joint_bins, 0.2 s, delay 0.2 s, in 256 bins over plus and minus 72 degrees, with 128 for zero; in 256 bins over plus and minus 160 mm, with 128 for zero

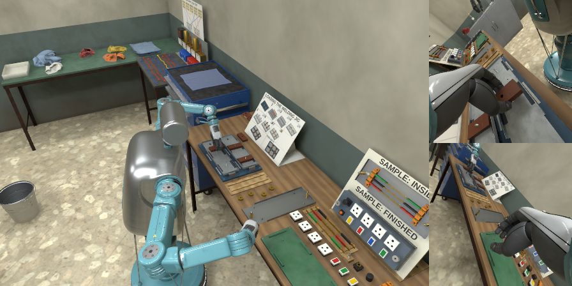R joints 100 106 -74 105 137 -72 -58, 391 -437 192, 15 21 -97, 55 79 26, 22, tips 15 29 124, 22 65 125, 4 65 125. L joints 114 95 -102 121 118 -66 -56, 377 342 75, 1 0 -100, -26 97 0, 30, tips 15 -23 124, 19 -68 125, 4 -68 125. Torso joints 202. Base. Camera 173 -1203 1198, 10 81 -57, 99 -15 -4

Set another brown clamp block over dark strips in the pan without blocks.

128 128 128 128 128 128 128 59 128 128 128 128 128 128 128 128 128 127 127 127 127 128 128 125 39 128 128 128 128 128 128 128 128 128 128 128 128 128
